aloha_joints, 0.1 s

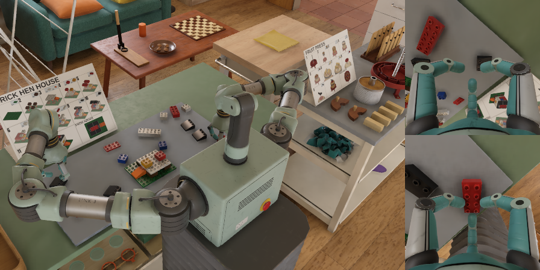R joints 95 69 -103 134 -125 100 26, 349 -312 872, 0 0 -100, -99 -14 0, 32, tips 0 -24 133, 21 12 133, -21 12 133. L joints 91 49 -82 90 -131 122 64, 532 316 951, 0 0 -100, 43 90 0, 32, tips 0 24 132, 21 -12 132, -20 -12 132. Torso joints 313. Base. Camera -456 632 1965, 53 -54 -65, -68 -73 6
[1.590, 0.860, -1.431, 1.572, -2.293, 2.133, 1.109, 0.22, 0.000, 0.024, 0.132, 0.021, -0.012, 0.132, -0.020, -0.012, 0.132, 1.664, 1.205, -1.791, 2.330, -2.183, 1.743, 0.454, 0.22, 0.000, -0.024, 0.133, 0.021, 0.012, 0.133, -0.021, 0.012, 0.133, 0.313, 0.000, 0.000, 0.000]

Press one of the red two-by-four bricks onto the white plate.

[1.590, 0.859, -1.431, 1.572, -2.293, 2.133, 1.109, 0.22, 0.000, 0.024, 0.132, 0.020, -0.012, 0.133, -0.020, -0.012, 0.132, 1.664, 1.205, -1.791, 2.330, -2.183, 1.743, 0.454, 0.16, 0.000, -0.019, 0.133, 0.016, 0.010, 0.133, -0.016, 0.010, 0.133, 0.313, 0.000, 0.000, 0.000]
